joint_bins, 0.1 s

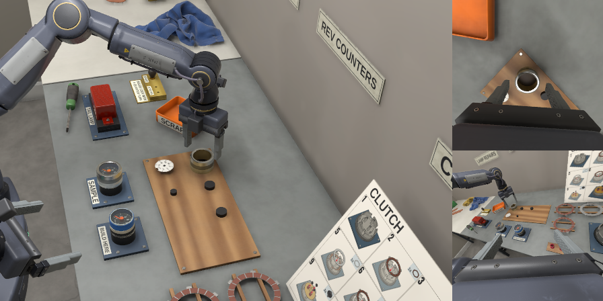R joints 11 -44 -10 142 37 52 112, 275 -190 248, 68 56 -48, 51 -83 -24, 110. L joints 11 50 25 66 139 -74 68, 596 221 61, 0 0 -100, 74 -67 0, 76. Torso joints 490. Camera 400 -949 1044, 16 75 -64, 98 -18 4

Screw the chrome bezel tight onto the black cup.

128 128 128 128 128 128 128 255 129 129 128 130 127 131 129 177 128
